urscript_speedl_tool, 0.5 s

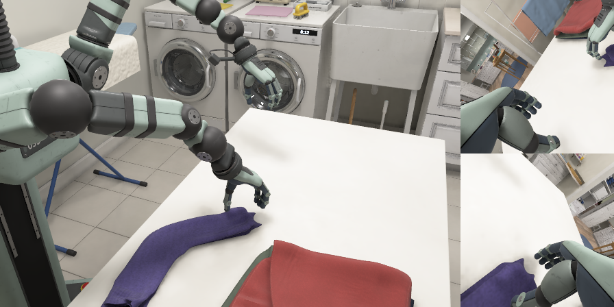R 25 588 772, -7 100 -3, 90 8 42, 65, tips 12 1 105, 18 78 105, 3 78 105, -11 79 102. L 75 446 1017, 0 100 1, -85 0 52, 49, tips 12 -8 105, 18 -70 106, 3 -70 105, -11 -71 102. Base. Camera 640, 0 51 86, 100 1 0

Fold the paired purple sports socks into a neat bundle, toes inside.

speedl(in_tool([-0.002, 0.002, 0.010, 0.00, 0.00, 0.01]), a=5) # right
rq_move(51) # right
set_thumb([0.000, 0.000, 0.000]) # right
set_index([0.000, 0.000, 0.000]) # right
set_middle([0.000, 0.000, 0.000]) # right
set_ring([0.000, 0.000, 0.000]) # right
speedl(in_tool([0.001, 0.005, 0.000, 0.00, 0.00, 0.01]), a=5) # left
rq_move(98) # left
set_thumb([0.000, 0.000, 0.000]) # left
set_index([0.000, 0.000, 0.000]) # left
set_middle([0.000, 0.000, 0.000]) # left
set_ring([0.000, 0.000, 0.000]) # left
set_base([0.000, 0.000, 0.000])
